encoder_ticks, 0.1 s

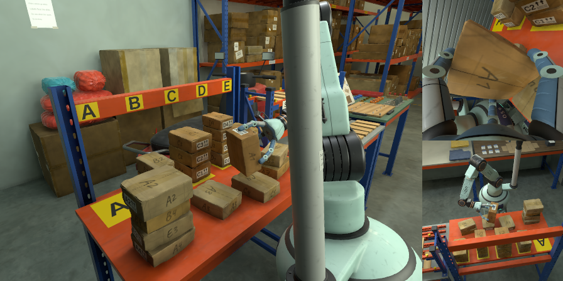R joints 52 24 126 54 87 17, 286 -91 194, 29 88 -39, -12 -37 -92, 134, tips 0 -75 148, 64 37 147, -66 38 147. Torso joints 239. Base. Camera -238 573 545, 68 -63 -37, -68 -73 -2
2639,2318,3477,2667,3043,2238,134,0,-75,148,64,37,147,-66,38,147,239,0,0,2048

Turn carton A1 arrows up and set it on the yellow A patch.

2502,2223,3421,2615,3022,2355,119,0,-63,150,47,26,150,-49,27,151,239,0,0,2048
